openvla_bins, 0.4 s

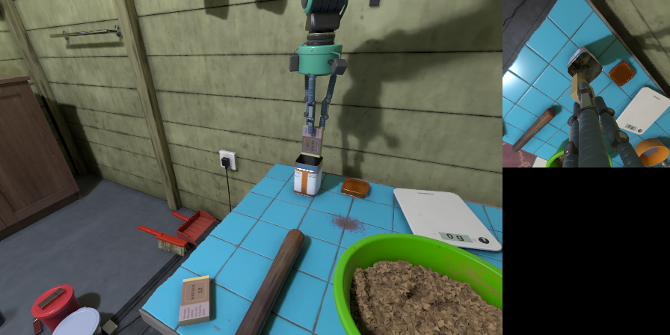R 171 -113 658, 5 88 48, 54 -43 73, 27. Camera 451, -5 -87 -48

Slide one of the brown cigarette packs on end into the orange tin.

128 122 138 127 119 123 48
